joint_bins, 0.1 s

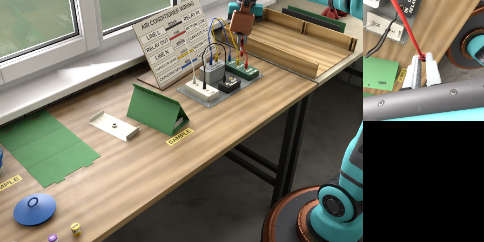R joints 14 -9 103 4 88 -132, 542 -108 252, -3 8 -100, -89 -46 -1, 10. Base. Camera -52 1072 885, 47 -65 -60, -81 -58 0

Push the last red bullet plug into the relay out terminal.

125 123 138 116 106 120 0 128 128 128
